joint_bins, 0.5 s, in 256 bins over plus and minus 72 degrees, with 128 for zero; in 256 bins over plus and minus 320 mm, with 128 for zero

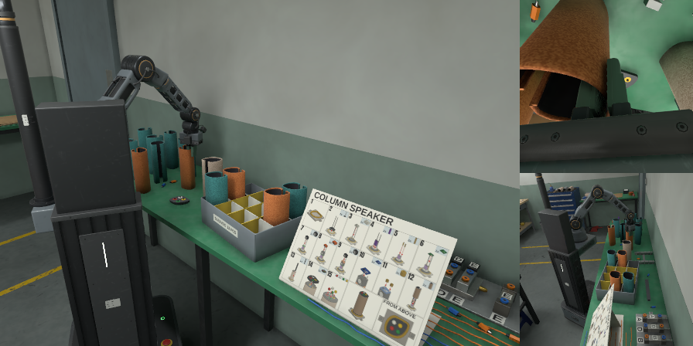R joints 55 36 100 0 44 -19, 333 -387 181, 0 0 -100, -58 -81 0, 7. Torso joints 572. Base. Camera -1291 -113 707, 87 -33 -36, -35 -94 2

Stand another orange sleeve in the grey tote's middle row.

130 111 127 128 146 136 1 128 128 128 128
